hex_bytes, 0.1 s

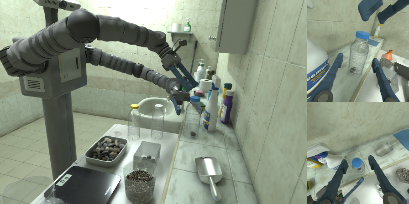R 173 187 797, 64 69 -35, -48 0 -88, 70. L 188 318 837, 24 22 -94, -97 0 -25, 95. Camera 430, 2 32 95, 100 -6 0

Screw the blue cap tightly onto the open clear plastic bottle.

80A83C74E8337F27B86FB80380C7467FE7DC8023B1
